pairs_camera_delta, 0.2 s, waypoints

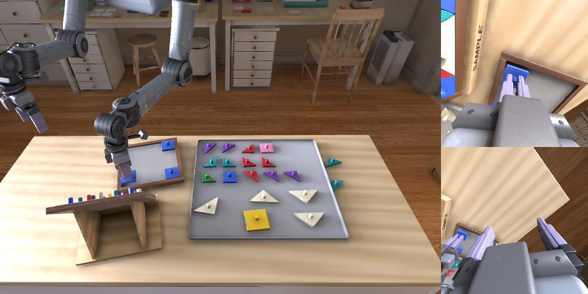R -617 -82 935, 1 73 69, -81 -40 44, 94. L -321 89 972, 1 73 69, -38 -64 67, 12. Camera 788, -1 -72 -69

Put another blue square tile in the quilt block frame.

L: position x=+0 y=+6 z=+6 rotation rx=-0.1 ry=+0.0 rz=+0.0 grip=-12
